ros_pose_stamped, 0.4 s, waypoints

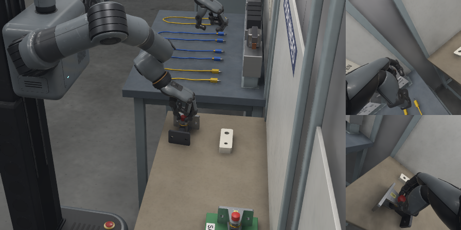R 485 1 72, 5 -2 -100, 100 0 5, 13, tips 15 31 123, 25 62 124, 6 58 125, -14 43 57. L 527 311 252, 1 0 -100, -100 0 -1, 21, tips 17 -20 108, 26 -72 109, 6 -44 75, -13 -41 66. Base. Camera 728 -1373 946, -17 83 -53, 98 20 0
right_pose: {position: {x: 0.4845, y: 0.0013, z: 0.0720}, orientation: {x: 0.706, y: 0.708, z: 0.011, w: 0.025}}
right_gripper: {position: 0.0129}
right_thumb: {thumb_x: 0.0151, thumb_y: 0.0309, thumb_z: 0.1230}
right_index: {index_x: 0.0249, index_y: 0.0622, index_z: 0.1244}
right_middle: {middle_x: 0.0056, middle_y: 0.0585, middle_z: 0.1246}
right_ring: {ring_x: -0.0135, ring_y: 0.0427, ring_z: 0.0566}
left_pose: {position: {x: 0.5265, y: 0.3111, z: 0.2517}, orientation: {x: -0.706, y: 0.708, z: -0.003, w: 0.006}}
left_gripper: {position: 0.0210}
left_thumb: {thumb_x: 0.0170, thumb_y: -0.0203, thumb_z: 0.1078}
left_index: {index_x: 0.0263, index_y: -0.0719, index_z: 0.1087}
left_middle: {middle_x: 0.0056, middle_y: -0.0437, middle_z: 0.0747}
left_ring: {ring_x: -0.0131, ring_y: -0.0405, ring_z: 0.0665}
base: {forward: 0.0000, left: 0.0000, turn_left: 0.000}

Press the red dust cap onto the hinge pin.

right_pose: {position: {x: 0.4843, y: 0.0012, z: 0.0692}, orientation: {x: 0.706, y: 0.708, z: 0.009, w: 0.023}}
right_gripper: {position: 0.0235}
right_thumb: {thumb_x: 0.0150, thumb_y: 0.0249, thumb_z: 0.1230}
right_index: {index_x: 0.0250, index_y: 0.0685, index_z: 0.1245}
right_middle: {middle_x: 0.0056, middle_y: 0.0664, middle_z: 0.1245}
right_ring: {ring_x: -0.0135, ring_y: 0.0417, ring_z: 0.0586}
left_pose: {position: {x: 0.5269, y: 0.3113, z: 0.2516}, orientation: {x: -0.706, y: 0.708, z: -0.003, w: 0.006}}
left_gripper: {position: 0.0209}
left_thumb: {thumb_x: 0.0170, thumb_y: -0.0205, thumb_z: 0.1078}
left_index: {index_x: 0.0259, index_y: -0.0720, index_z: 0.1086}
left_middle: {middle_x: 0.0056, middle_y: -0.0437, middle_z: 0.0744}
left_ring: {ring_x: -0.0132, ring_y: -0.0405, ring_z: 0.0666}
